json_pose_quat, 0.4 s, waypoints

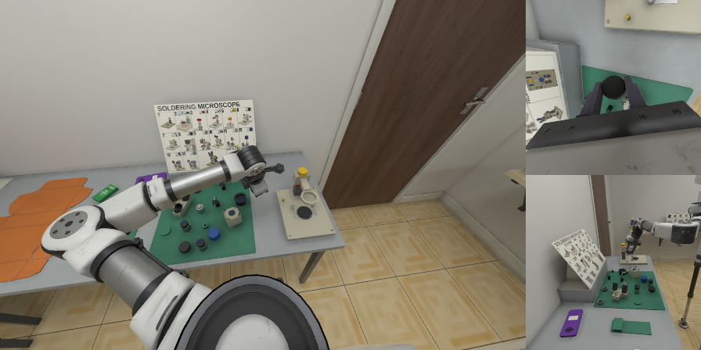R 683 -43 164, 36 -8 -93, -89 -33 -32, 38. Base. Camera 250 -10 678, 69 -9 -72, -13 -99 0
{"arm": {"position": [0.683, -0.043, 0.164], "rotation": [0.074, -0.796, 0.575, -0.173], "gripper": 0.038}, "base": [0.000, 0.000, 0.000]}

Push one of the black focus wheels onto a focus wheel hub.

{"arm": {"position": [0.719, -0.200, 0.206], "rotation": [0.246, -0.759, 0.603, -0.025], "gripper": 0.028}}
